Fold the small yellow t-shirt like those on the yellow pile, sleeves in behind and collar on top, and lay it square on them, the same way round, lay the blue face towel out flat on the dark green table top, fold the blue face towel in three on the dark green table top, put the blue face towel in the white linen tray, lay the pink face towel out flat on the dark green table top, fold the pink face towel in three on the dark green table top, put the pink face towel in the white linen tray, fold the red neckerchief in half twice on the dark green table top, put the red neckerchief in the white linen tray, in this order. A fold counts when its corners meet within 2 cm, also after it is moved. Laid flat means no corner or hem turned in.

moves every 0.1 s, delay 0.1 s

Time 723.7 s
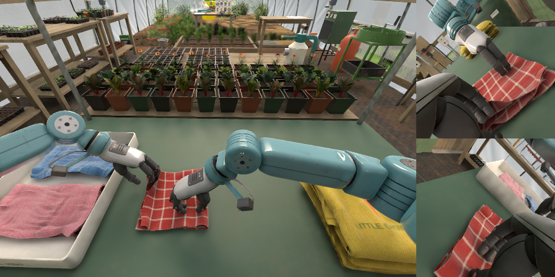C540 R492610307496600500400496500023t516528624i521566625m504567625e587566291 L457605326517599500401517500026t515474624i521433625m504433625e386560270 E500540

L491500504500500509500i500501500
L490499504500500509500
L489497504500500509500
L489494504500500508500
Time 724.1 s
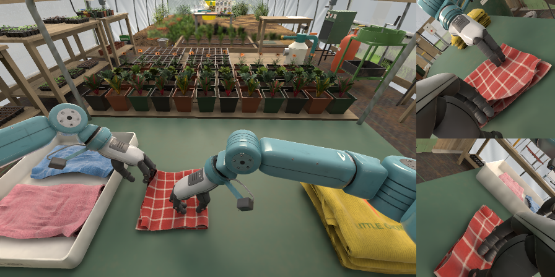C540 R492610307496600500400496500023t516528624i521566625m504567625e587566291 L453605327503600500400503500024t515473624i521434625m504433625e387557272 E500540

L491490503500500506500
L495486502500500505500
L500481502500500504500
L505478503
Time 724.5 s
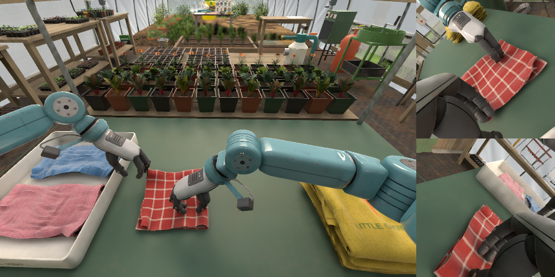C540 R492610307496600500400496500023t516528624i521566625m504567625e587566291 L449600329494600500400494500024t515473624i521434625m504433625e388554273 E500540

L512478504500500501500
L516482504e509489511
L512489503
hold
